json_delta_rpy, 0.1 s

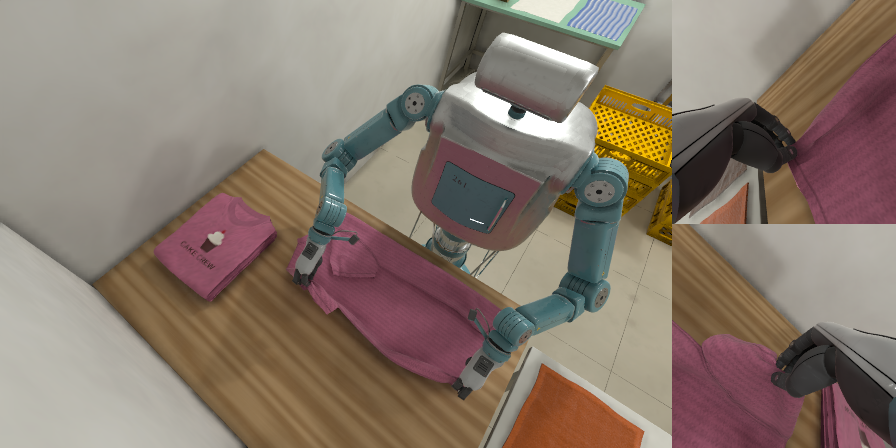R 561 -255 927, 14 0 -99, 99 0 14, 0, tips 16 41 122, 21 57 125, 4 56 124. L 529 233 868, 14 0 -99, -99 0 -14, 0, tips 18 -43 122, 22 -56 125, 4 -53 123. Base. Camera 859 75 1864, -44 -34 -83, -61 79 0

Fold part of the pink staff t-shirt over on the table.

{"right": {"position": {"x": -10.7, "y": -0.2, "z": 1.9}, "rotation": {"roll": 0.0, "pitch": -1.7, "yaw": 0.0}}, "left": {"position": {"x": -5.7, "y": 0.1, "z": 0.7}, "rotation": {"roll": 0.0, "pitch": -1.5, "yaw": 0.0}}}
